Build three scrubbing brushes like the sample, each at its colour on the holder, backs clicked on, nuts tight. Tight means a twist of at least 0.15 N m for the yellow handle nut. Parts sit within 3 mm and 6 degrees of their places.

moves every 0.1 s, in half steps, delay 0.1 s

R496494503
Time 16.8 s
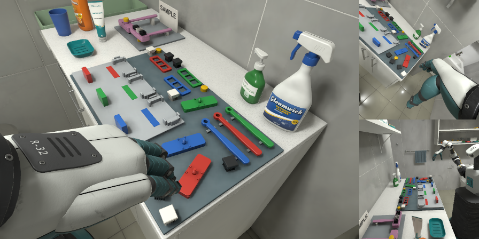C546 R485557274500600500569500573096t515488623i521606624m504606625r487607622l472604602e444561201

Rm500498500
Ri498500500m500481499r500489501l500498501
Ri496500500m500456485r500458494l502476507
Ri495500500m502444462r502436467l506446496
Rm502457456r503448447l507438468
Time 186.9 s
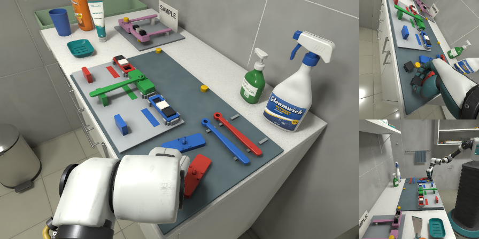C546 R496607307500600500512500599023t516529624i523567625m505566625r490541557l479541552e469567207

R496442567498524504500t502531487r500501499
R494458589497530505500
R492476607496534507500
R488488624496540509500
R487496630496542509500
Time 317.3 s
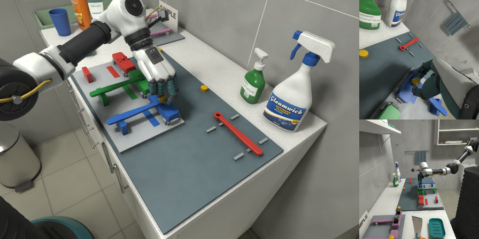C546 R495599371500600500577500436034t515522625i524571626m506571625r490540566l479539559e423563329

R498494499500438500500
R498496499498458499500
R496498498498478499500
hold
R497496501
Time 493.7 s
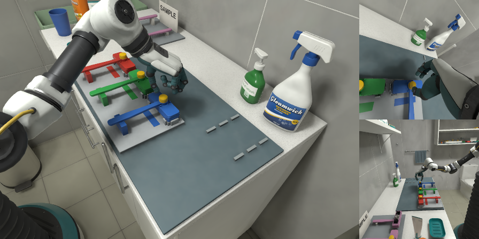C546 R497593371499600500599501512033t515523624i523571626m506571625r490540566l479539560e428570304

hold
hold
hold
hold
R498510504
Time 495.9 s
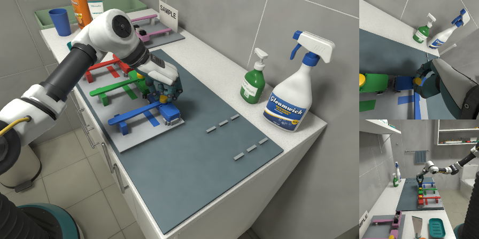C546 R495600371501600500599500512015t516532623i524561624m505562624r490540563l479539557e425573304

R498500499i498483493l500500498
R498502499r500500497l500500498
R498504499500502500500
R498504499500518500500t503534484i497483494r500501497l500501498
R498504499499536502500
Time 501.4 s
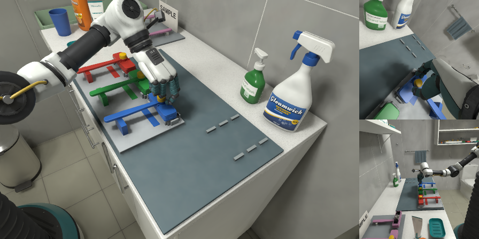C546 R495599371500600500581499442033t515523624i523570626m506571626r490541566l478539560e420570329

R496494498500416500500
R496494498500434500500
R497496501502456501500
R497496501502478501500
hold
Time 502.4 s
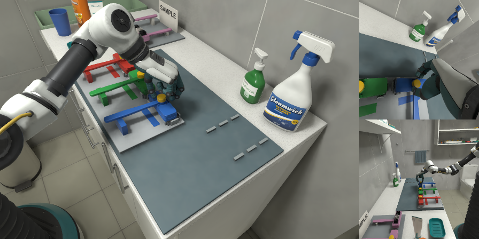C546 R495599371500600500600500503033t515523624i523570626m506571626r490541566l478539560e424573307

R498470499
R498464499t500499500
R497472501
hold
hold
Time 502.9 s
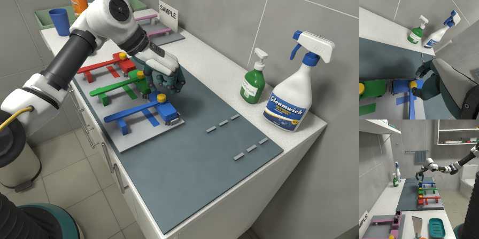C546 R495593371500600500600500503036t515521624i523572626m506572626r490541566l478539560e426572308

hold
R498488499500492500500
R498478499500482500500
R499478497500466500500
R497484496500450500500
R496490498500442500500
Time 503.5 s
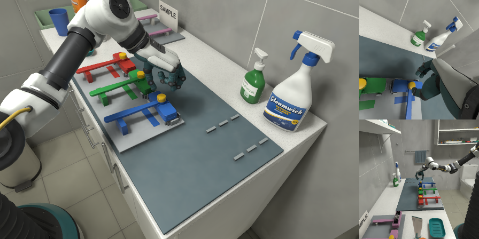C546 R495591371500600500599500516036t515521624i523572626m506572626r490541566l478539560e429570303

R496492500503444499500
R496496500502458501500
R497496501502472501500
hold
R497496501500496500500
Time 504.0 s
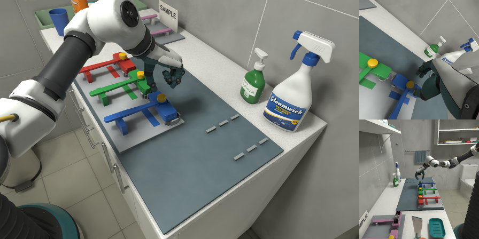C546 R495590371500600500584500554036t515521624i523572626m506572626r490541566l478539560e436560289

hold
hold
hold
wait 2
R499498502
hold
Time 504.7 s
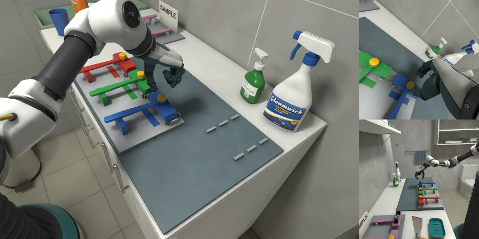C546 R495590371500600500583500556036t515521624i523572626m506572626r490541566l478539560e436560288

hold
hold
R494502499499504497500
R491508500496510494500
R488518501495512493500
R490526502495512496500
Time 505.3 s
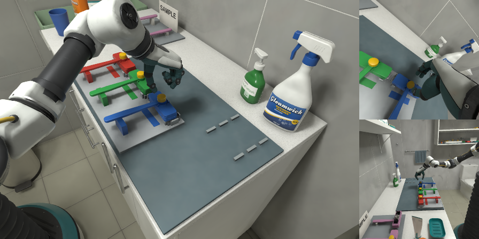C546 R495591371502600499585499553036t515521624i523572626m506572626r490541566l478539560e434562290

R493526501497508496500
R496520498
R498516499
R500512500
R498508499
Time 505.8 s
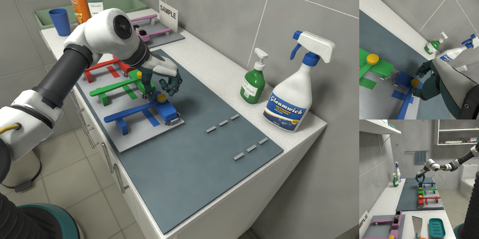C546 R494597371504600496588498548036t515521624i523572626m506572626r490541566l478539560e430568293

R498504499
hold
hold
hold
Rt500512500i500488500m500487500
hold
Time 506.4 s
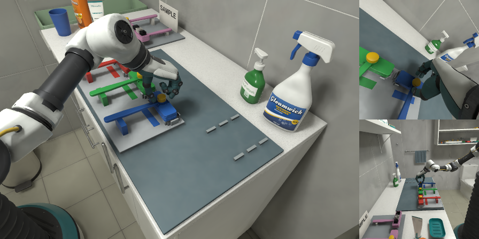C546 R494599371504600497588498548036t515521624i523572626m506572626r490541566l478539560e429569293

Rt500512500i500488500
Rt500500499i500496500m500498499
Rt501507498i499497499m500496498r500500499
Rt501514495i499495497m500493496r500500497l501500497
Rt502520494i499493497m499491496
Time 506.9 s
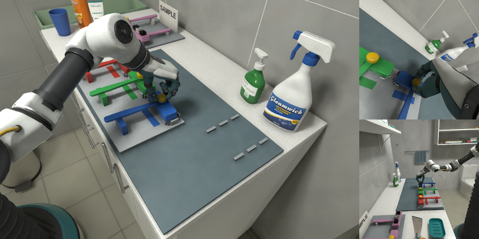C546 R494599371504600497588498548019t515527625i524562626m506562626r490541566l478539560e429569293

Rt501518494r500500497
Rt501518495i499492498r500500497l501501497
hold
Rm500491496r500500497
Rr499500497l500500498
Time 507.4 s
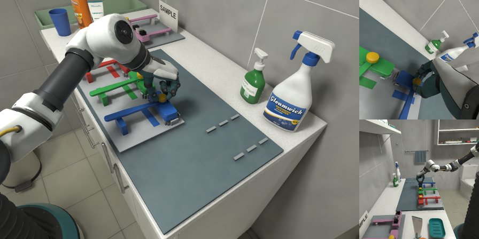C546 R494599371504600497588498548016t515530624i524561625m506562625r491540561l479540555e429569293

hold
Rr500501497l500500498
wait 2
Rr499501499l500501499
hold
R496494500
Ri498492497r500502499l500501499
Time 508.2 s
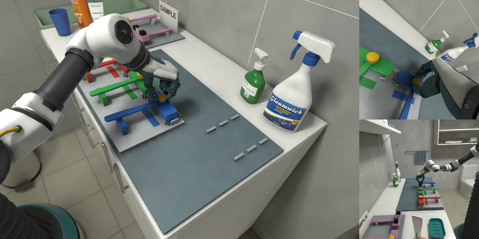C546 R494599371504600497588498548016t515530624i524561625m506562625r490542557l479540552e429569293

hold
hold
hold
R497492501
R497486501
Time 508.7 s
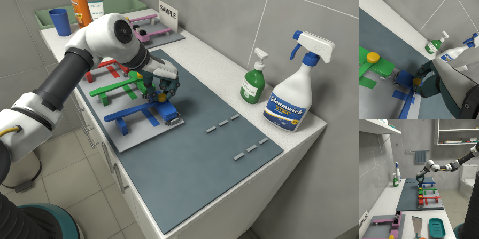C546 R494599371504600497588498548016t515530624i524561625m506562625r490543556l478541551e429569293

R498480499
R498480499
R500484500499498502500
R499492502501496503500
R500496500504494502500
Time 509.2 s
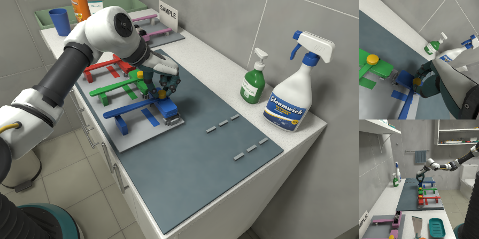C546 R494596371504600496587499549016t515530624i524561625m506562625r490543556l478541551e431567293

R500498500504492502500
R502496501503492504500
R502496501503492504500
R502496501503494504500
R500496500504496502500
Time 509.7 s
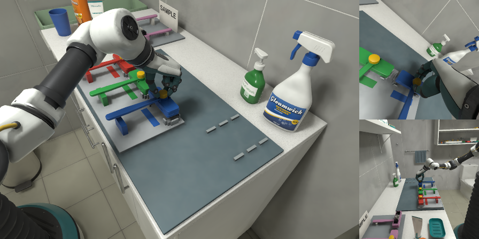C546 R495596371501600499584500555016t515530624i524561625m506562625r490543556l478541551e433565290

R500496500502498501500
hold
R497494501
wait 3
R496500500
R496506500
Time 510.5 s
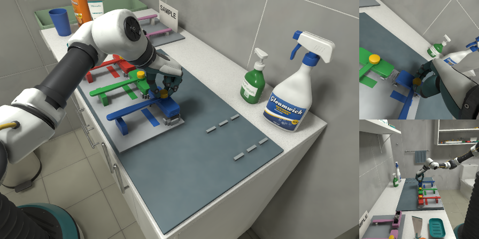C546 R495596371500600500583500556016t515530624i524561625m506562625r490543556l478541551e433563289

R496512500
R496516498
R496514498
R498508499
R497502501
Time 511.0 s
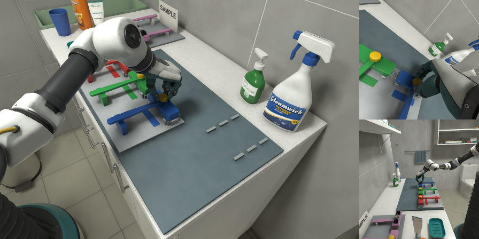C546 R495600371500600500583500556016t515530624i524561625m506562625r490543556l478541551e432565289

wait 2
Rt500509498i499496499m500496499
Rt500499500i500499500m500499500
Rt500498500i500502500m500502500
Rt500496500i500504500m500504500
Rt500494500i500509500m500508500r500499502l500499501
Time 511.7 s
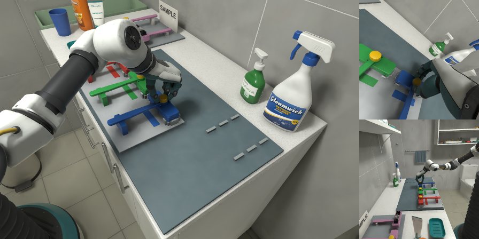C546 R495600371500600500583500556020t515527625i524562625m506563626r490543556l478541551e432566289

R498498499t500493500i500509500m500508500r500496504l501498505
Ri500505500m500505500r500498504l500499504
Rt501496500r500499507l500499503
Rr500500505l500499505
Rr500500504l501499504
